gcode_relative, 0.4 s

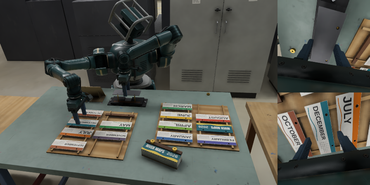R 498 -326 53, 1 0 -100, 94 -33 1, 70. L 339 -73 76, 1 -1 -100, 94 -33 1, 55. Base. Camera 1411 -114 696, -86 9 -51, 14 99 -7

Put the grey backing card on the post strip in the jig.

T2 G91 G1 X0.3 Y-0.2 Z-10.0 A0.0 B0.0 C0.0 S49.1
